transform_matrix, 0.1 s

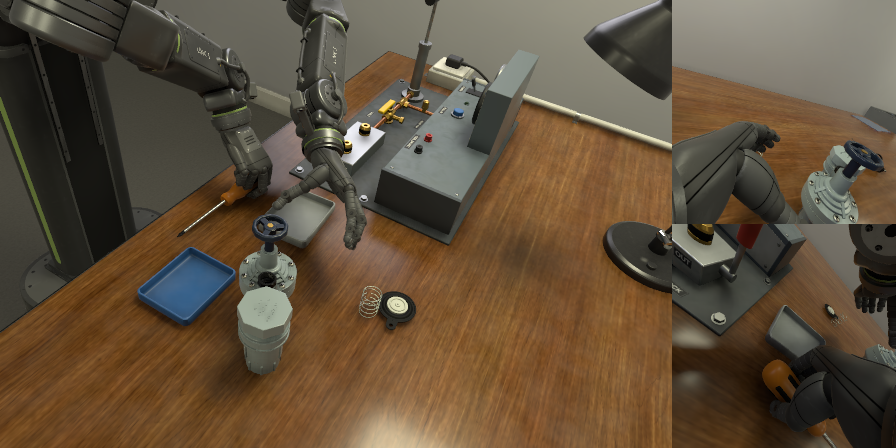R 427 -25 14, -15 -6 -99, 98 -15 -14, 7, tips 12 30 103, 19 50 104, 6 48 104, -8 37 47, -18 35 43. L 616 -134 114, -1 -88 -48, -100 2 0, 81, tips 12 18 99, 18 -97 100, 3 -98 101, -11 -98 97, -23 -93 82. Camera 840 -581 566, -29 69 -67, 87 49 12
right matrix: 0.137 0.980 -0.146 0.427 0.988 -0.147 -0.055 -0.025 -0.075 -0.137 -0.988 0.014; gripper: 0.007; thumb: 0.012 0.030 0.103; index: 0.019 0.050 0.104; middle: 0.006 0.048 0.104; ring: -0.008 0.037 0.047; little: -0.018 0.035 0.043
left matrix: -0.010 -1.000 -0.012 0.616 -0.481 0.016 -0.877 -0.134 0.877 -0.003 -0.481 0.114; gripper: 0.081; thumb: 0.012 0.018 0.099; index: 0.018 -0.097 0.100; middle: 0.003 -0.098 0.101; ring: -0.011 -0.098 0.097; little: -0.023 -0.093 0.082

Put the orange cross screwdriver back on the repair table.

right matrix: 0.139 0.980 -0.146 0.427 0.988 -0.147 -0.051 -0.025 -0.071 -0.137 -0.988 0.014; gripper: 0.000; thumb: 0.015 0.048 0.096; index: 0.019 0.042 0.101; middle: 0.005 0.041 0.100; ring: -0.008 0.037 0.048
left matrix: -0.011 -1.000 -0.012 0.615 -0.481 0.016 -0.876 -0.135 0.877 -0.003 -0.481 0.113; index: 0.017 -0.097 0.099; middle: 0.003 -0.097 0.102; ring: -0.011 -0.098 0.098; little: -0.023 -0.096 0.080
